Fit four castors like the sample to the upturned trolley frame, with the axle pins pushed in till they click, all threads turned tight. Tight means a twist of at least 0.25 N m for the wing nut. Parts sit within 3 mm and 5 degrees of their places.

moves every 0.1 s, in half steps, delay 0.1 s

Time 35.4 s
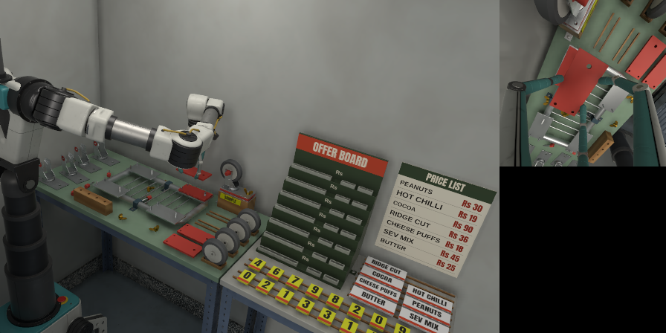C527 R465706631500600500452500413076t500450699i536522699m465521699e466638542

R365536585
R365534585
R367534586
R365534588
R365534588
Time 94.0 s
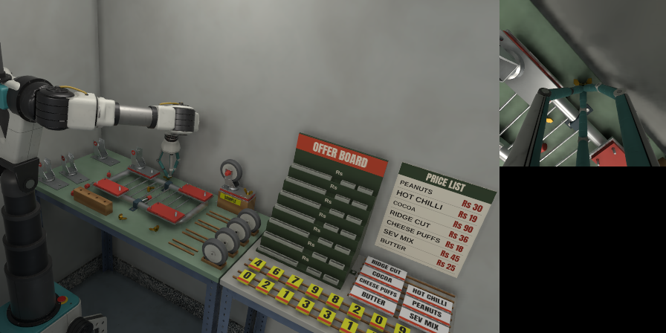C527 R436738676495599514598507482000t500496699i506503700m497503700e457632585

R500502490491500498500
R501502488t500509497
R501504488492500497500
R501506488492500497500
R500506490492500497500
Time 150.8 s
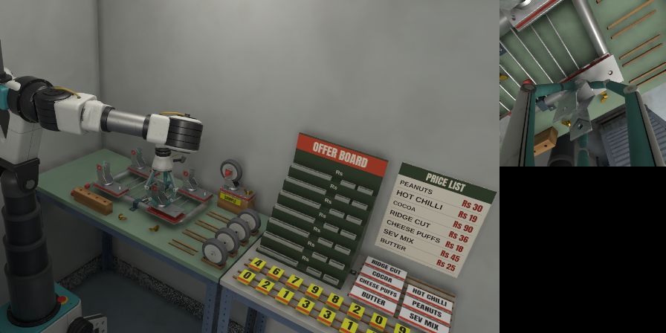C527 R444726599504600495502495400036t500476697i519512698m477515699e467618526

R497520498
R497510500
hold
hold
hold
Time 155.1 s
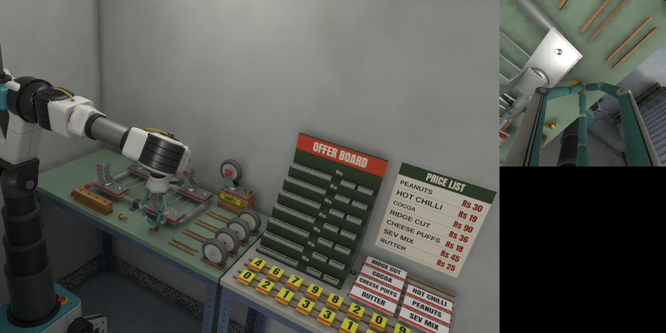C527 R443734575500600500475500403010t500493699i510506699m486508699e458622497

Ri496498500m503498500
R496496499i496497500m503498500
Ri496497500m503498501
Ri496497500m503498501
Ri496497499m504498500
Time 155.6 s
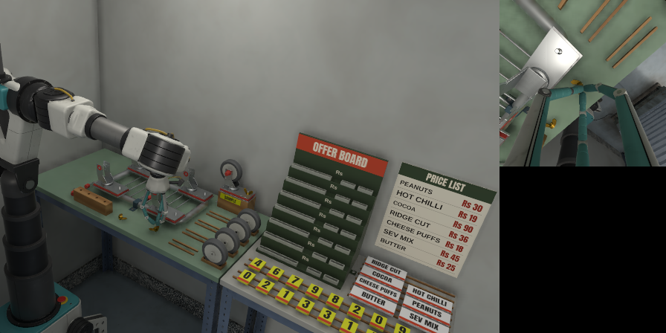C527 R443733575500600500475500403001t500496700i506504700m491505699e458622497

R497498500m506497500
Rt500503499i495496498m504498499
Rt500506498i491495496m506497497
R497502500t500507498m506497497
R497510500i492495497
R497518500t500506498
R498522499
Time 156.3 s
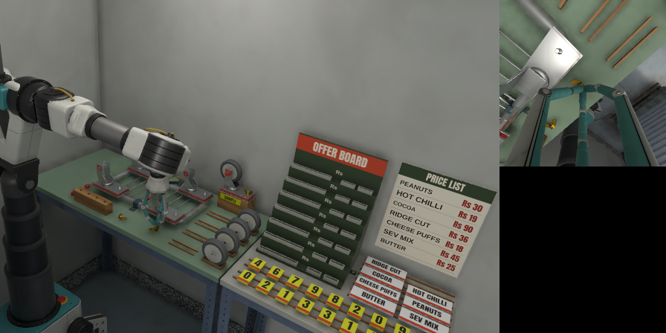C527 R443734575500600500475500403000t500496700i505504700m494504700e458622497

R498520499
R498518499t500505498
R498512499
R500506497i493495497
R502504494t500507497i489493495m509494496
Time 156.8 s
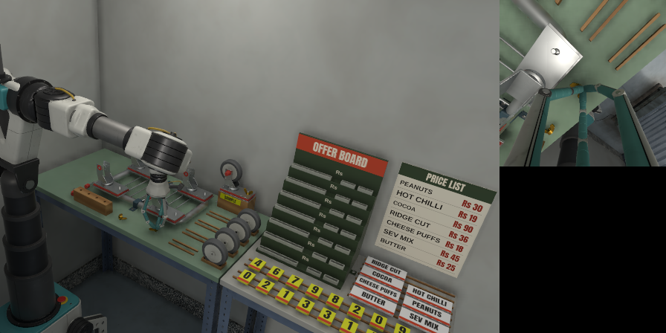C527 R443738576500600500475500403000t500497699i505504701m494504700e460622500

R505504491
R506504489
R506506489i489493495
R506506489t500508497i489492495
R506508489
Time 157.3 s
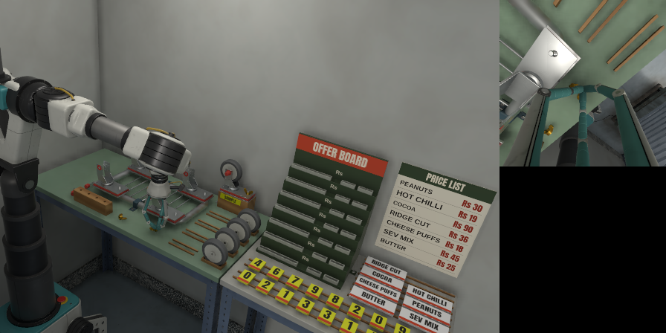C527 R444738575500600500475500403000t500496699i504504700m494504699e459622498

R505508491t500508498
R503508492
R504496495500498500500t500507498i490493496m508495497
R500478497501492498500t500508497
R497468500501480498500t500506498i491494496m507496497
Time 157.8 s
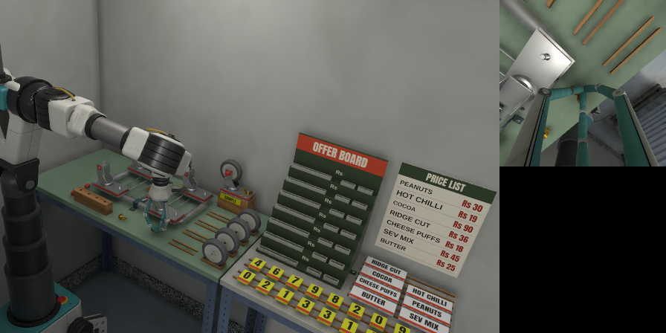C527 R446740573500600500475500403000t500496700i504504700m494504699e458622497

R494472501500464500500t500497499i500498498m500500499
R492482504500444500500t500488500i509504499m492504500
R491490505500426500500t500485500i512506499m489506500
R491494505500414500500
R491496505500408500500t500496500
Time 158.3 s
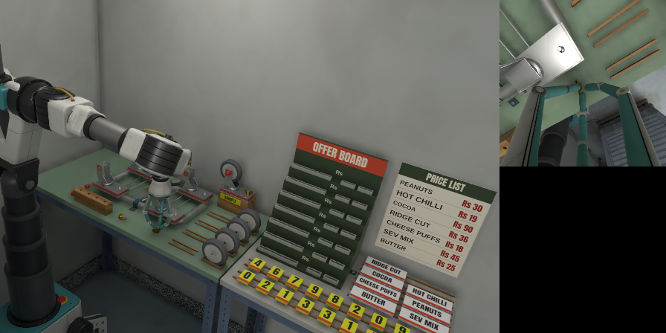C527 R446735573500600500504500400017t500485699i512507699m487507699e457622495

R491498505500408500500
R491500505500408500500
R492498507500424500500
R495498503500452500500
hold
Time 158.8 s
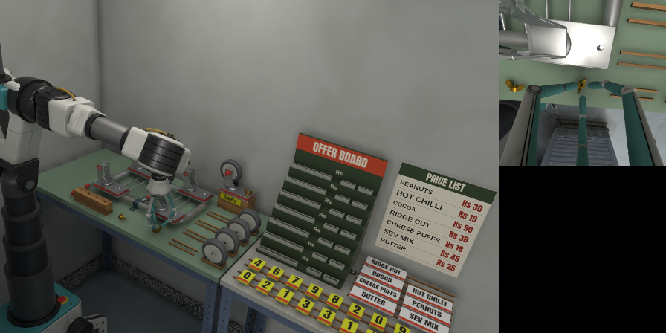C527 R444735574500600500564500423026t500481699i517510699m483510699e458622497

hold
hold
hold
R494506501500506500500
R493514502500512500500
R493524502
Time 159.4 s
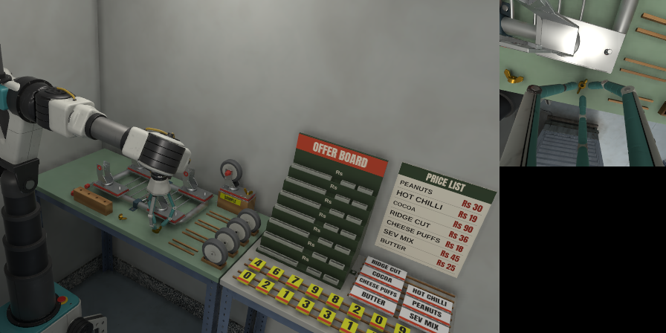C527 R444736575500600500571500429026t500481699i517510699m483510699e458622497

R494528501
R496528499
R497522498501502498500
R497514500
R498506499
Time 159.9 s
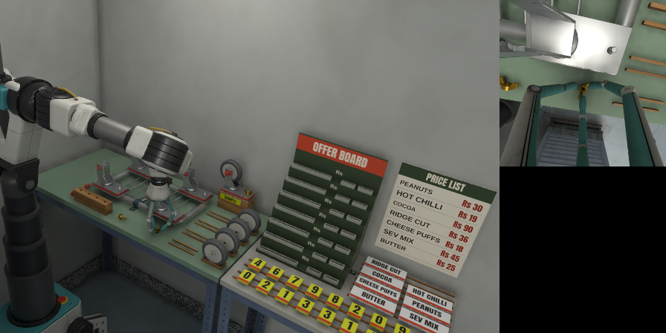C527 R443741575500600500567500426026t500481699i517510699m483510699e460622501

hold
Rt500503500i498499500m502499500
Rt500505500i496498500m504498500
Rt500505500m504498500
Rt500505500i497498500m504498500
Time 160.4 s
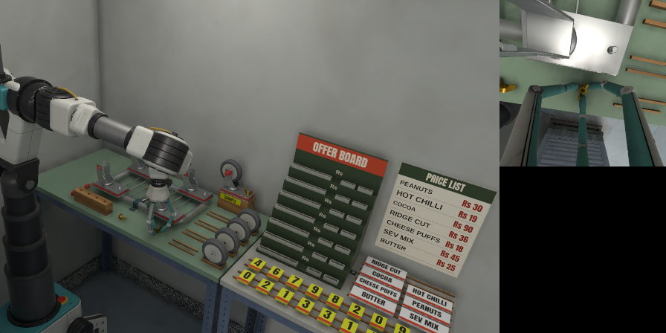C527 R444742575500600500567500426021t500484699i515509699m485509699e460623501

Rt500505500i497498500m504498500
Rt500499500i496497500m500499500
Rt500499500i496497500m499500500
Ri495497500
Rt500506498i497498498m505497498
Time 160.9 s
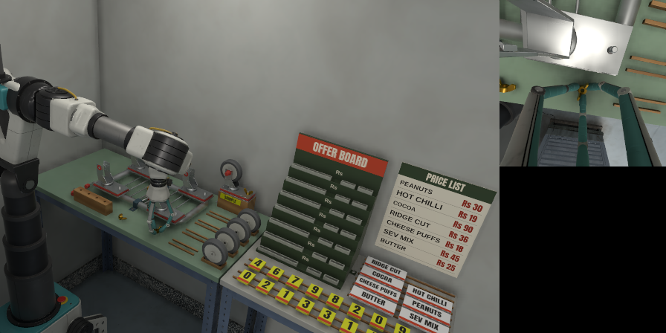C527 R444742575500600500567500426016t500485700i511507700m487508700e460623501

Rt500510497i492495496m511494496
Rt500513496i487492494m516491494
Rt500511496
hold
Ri487493495
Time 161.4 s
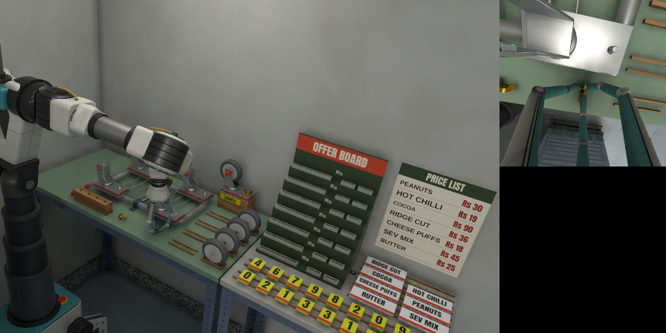C527 R444742575500600500567500426012t500488699i509505699m488508699e460623501

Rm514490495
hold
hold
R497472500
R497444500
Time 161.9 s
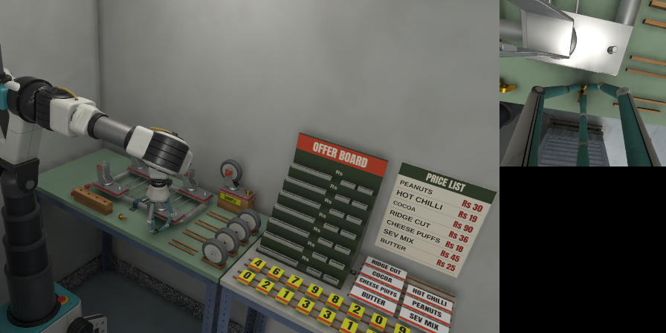C527 R444742575500600500567500426012t500488699i509505699m488508699e460623501

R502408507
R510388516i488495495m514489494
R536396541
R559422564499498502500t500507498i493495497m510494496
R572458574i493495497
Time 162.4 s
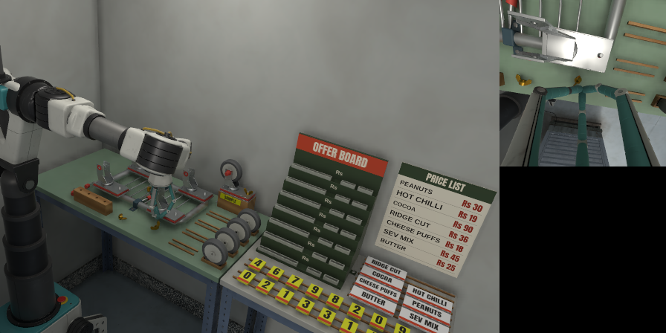C527 R446725578500600501567500426000t500494697i503503697m494502697e457621495

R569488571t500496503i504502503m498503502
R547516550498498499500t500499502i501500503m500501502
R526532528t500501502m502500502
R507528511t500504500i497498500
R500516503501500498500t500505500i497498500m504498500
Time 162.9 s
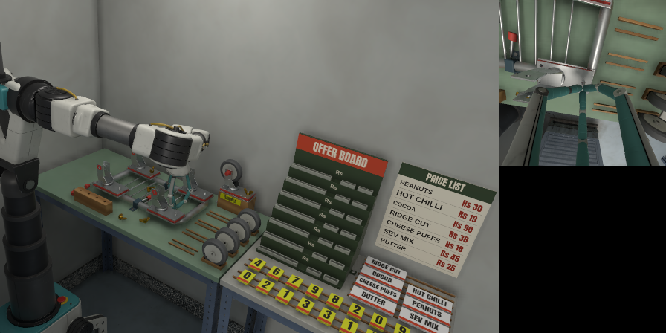C527 R459723590499600499568500427001t500493699i506503700m494503700e463621507

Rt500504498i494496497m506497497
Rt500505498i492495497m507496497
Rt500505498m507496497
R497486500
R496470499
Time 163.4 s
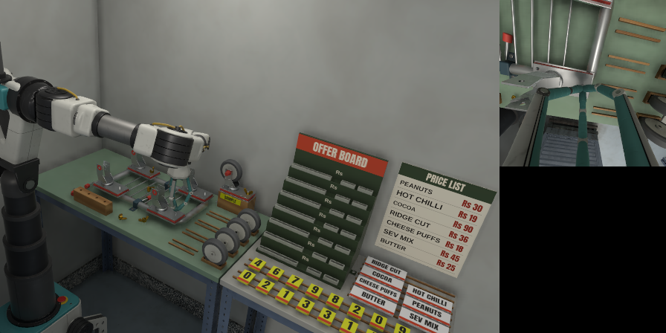C527 R459726591500600500568500427000t500494699i505503700m495503700e463621508

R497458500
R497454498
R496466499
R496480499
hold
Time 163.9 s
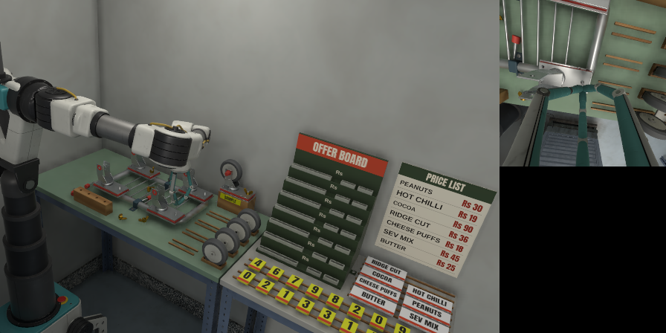C527 R459718591500600500568500427000t500494699i505503700m495503700e462620506

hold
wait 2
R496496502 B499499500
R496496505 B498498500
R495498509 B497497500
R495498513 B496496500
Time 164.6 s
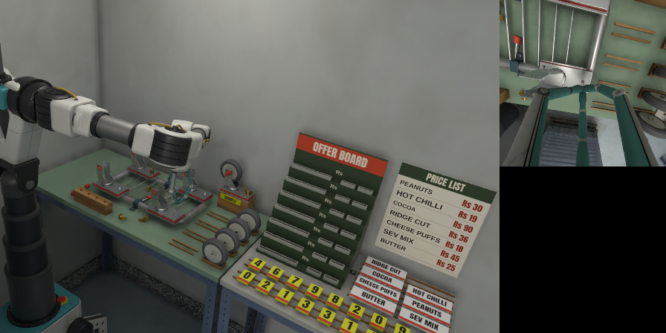C527 R459718591500600500568500427000t500494699i505503700m495503700e462620505

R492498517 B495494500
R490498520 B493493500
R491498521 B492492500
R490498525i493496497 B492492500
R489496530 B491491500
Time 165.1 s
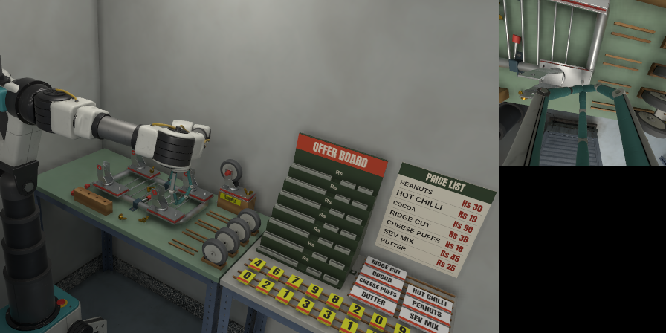C527 R459718590500600500568500427000t500494699i505503700m495503700e465620505

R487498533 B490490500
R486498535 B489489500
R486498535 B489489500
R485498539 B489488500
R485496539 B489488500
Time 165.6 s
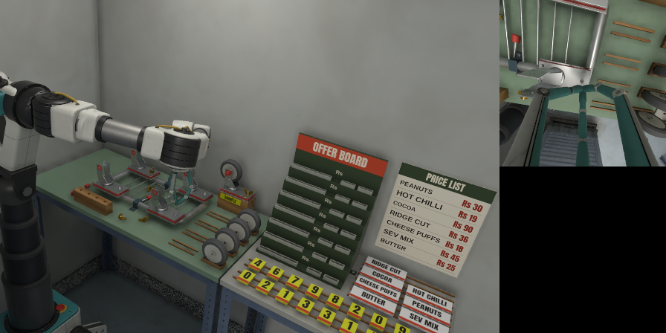C527 R459718590500600500568500427000t500494699i505503700m495503700e469621505

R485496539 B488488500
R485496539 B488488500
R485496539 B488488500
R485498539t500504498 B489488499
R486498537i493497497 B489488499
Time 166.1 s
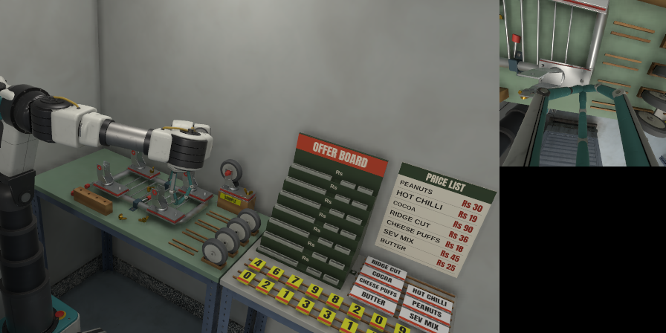C527 R459718590500600500568500427000t500494699i505503700m495503700e474621506

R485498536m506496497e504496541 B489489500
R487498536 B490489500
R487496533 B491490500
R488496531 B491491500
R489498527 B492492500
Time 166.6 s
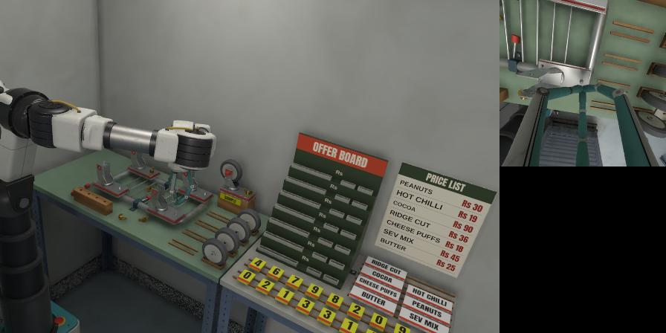C527 R460718590500600500568500426000t500494699i504503700m495503699e477621507

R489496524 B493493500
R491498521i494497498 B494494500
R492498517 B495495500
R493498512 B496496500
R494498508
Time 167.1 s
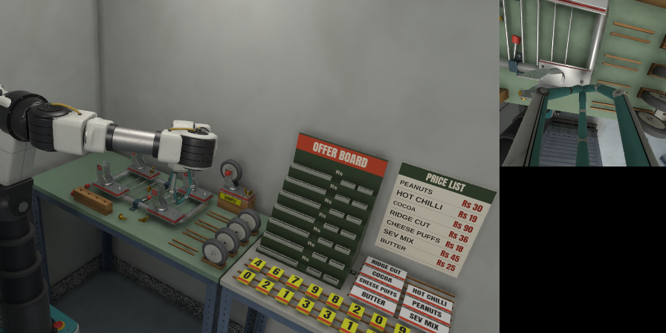C527 R459718590500600500568500426000t500494699i504503700m495503699e479621507

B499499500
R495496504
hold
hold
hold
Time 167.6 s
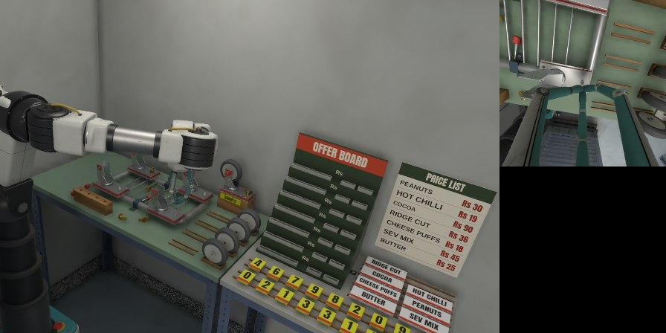C527 R459718591500600500568500426000t500494699i504503700m495503699e479621508

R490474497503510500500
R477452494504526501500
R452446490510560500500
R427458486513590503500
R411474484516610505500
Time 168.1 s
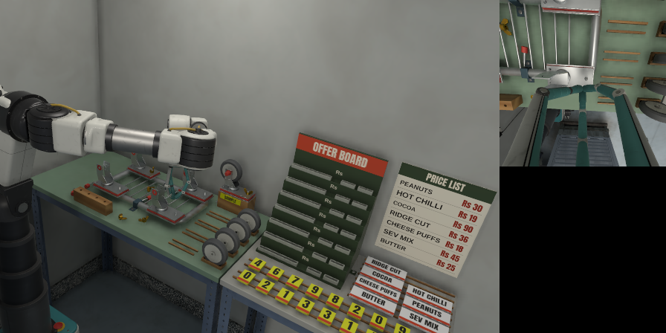C527 R455712590500600503551503414000t500494699i504503700m495503699e479620505

R405480485519618508500
R405482485519620512500e500496477
R407486483519618515500
R415512485518608516500
R427546486515590517500
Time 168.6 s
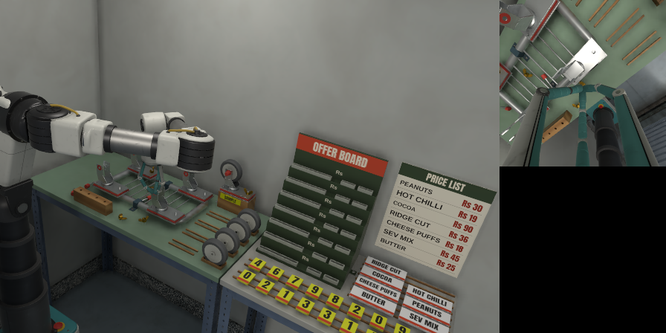C527 R436708588502599517469517406000t500494699i504503700m495503699e479619501

R451590492510560513500
R475618496
R491620498
R498600499e497534513
R497560498e498516509
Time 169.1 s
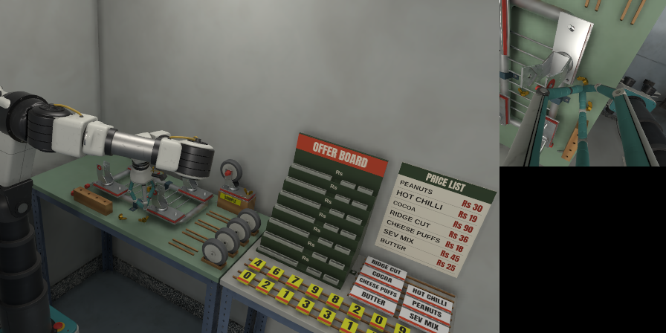C527 R428728587501598522439518423000t500494699i504503700m495503699e478627505

hold
R497506498m506496498
hold
hold
R496506502501500498500
R498516503
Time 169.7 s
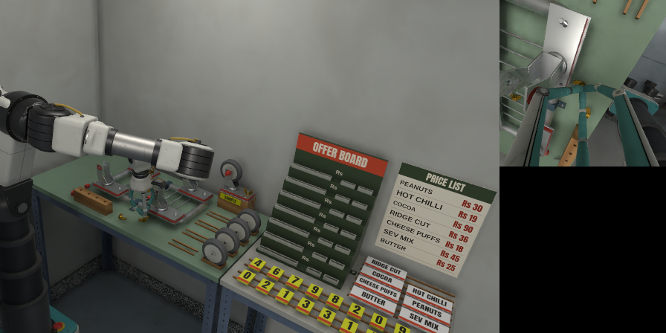C527 R428734587501598522439518423000t500494699i504503700m495503700e478629507

R498522503
R496522502
R497518500
R498514499
R500508497499502502500
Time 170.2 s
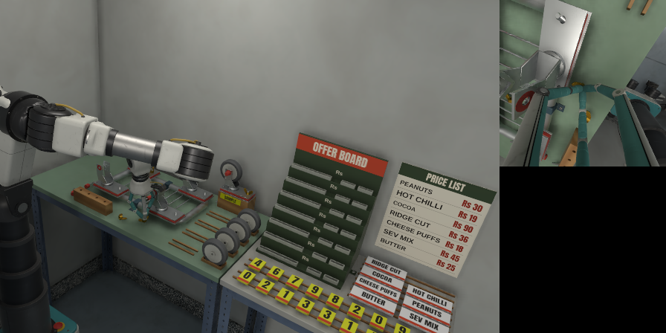C527 R428738588502597522439519423000t500494699i504503700m495503700e478631508

R501502496498504503500
R503502492494504505500t500505499
R505502491494504505500t500508498i490494496m510495496
R504502488492502507500
R504504488494502505500
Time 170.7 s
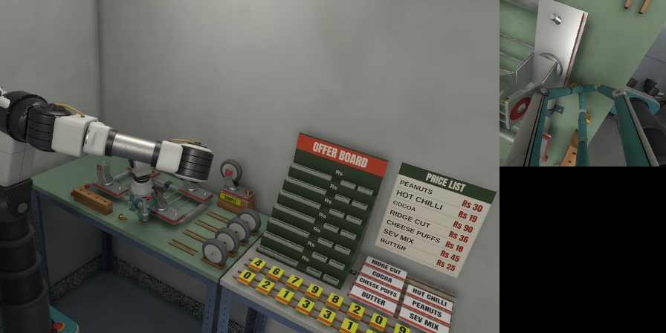C527 R429739587500598520437516424000t500494699i504503700m495502700e478631508

R505506491494500505500m510494496
R503506492494498505500t500507498i490493496
R503508492494496505500
R502506494495496504500
R501492496496492502500
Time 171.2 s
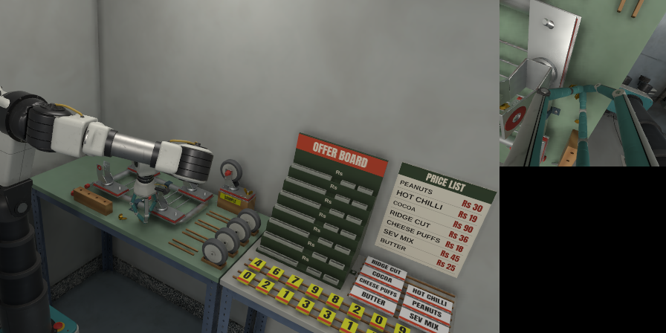C527 R430739584496599516437510423000t500495699i504503700m495503700e478631506

R498472499498488499500
R496468502496472495500t500502498i495497497m505497497
R494476505496454492500t500493500i505502499m496503499
R493486509493434489500t500487500i512506499m489507500e501488531
R493492512493420487500t500487500i511507500e501486541
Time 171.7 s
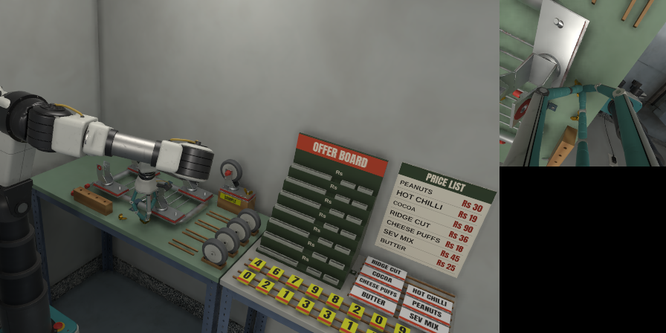C527 R430736584495599512449508414001t500493699i505503699m494503699e478630507

R493494515490410487500t500489501
R492496517489406489500t500493501
R493498515487406490500i501500500m499500500
R492498514488412493500
R494498508491438495500t500502500
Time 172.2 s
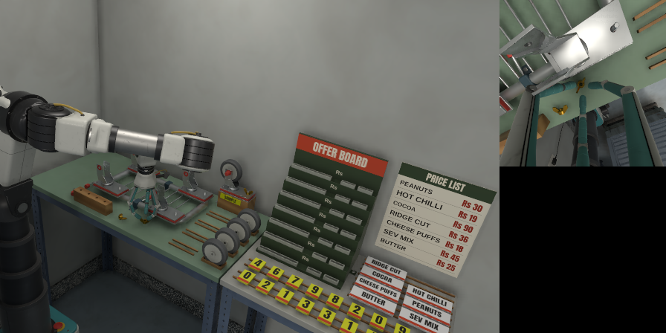C527 R429735586499600504510504401028t500477700i516510699m484509700e478628517

Rt500503500
hold
hold
hold
R502496501501542498500
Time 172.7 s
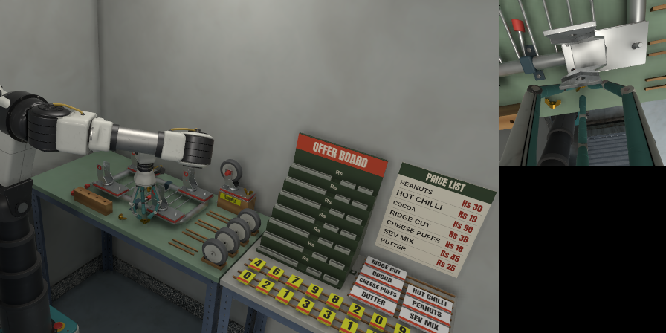C527 R429736587500600500537500407026t500480700i517509699m483509700e477628522

R503494502501578498500e501500493
R503496502500574500500
R502496501500544500500
hold
hold
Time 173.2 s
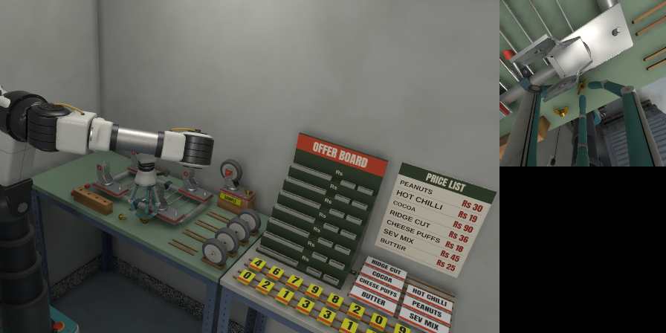C527 R430735588500600500501500400026t500480700i517509699m483509700e477628521

hold
hold
R494500498504486498500t500504499i497498499m504498499
R491502495505474496500t500508498i492495498m509495497
R489506494508468496500t500501500i499500500m501500500
